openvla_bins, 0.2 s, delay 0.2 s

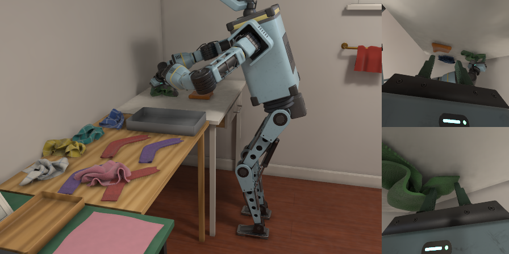R -241 -237 2546, -32 63 71, -73 31 -61, 44. L -51 -221 2134, 26 26 93, -95 -9 29, 49. Base. Camera 1489, -2 -93 -36

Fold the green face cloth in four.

128 128 128 128 128 128 101 128 128 128 128 128 128 115 128 128 128
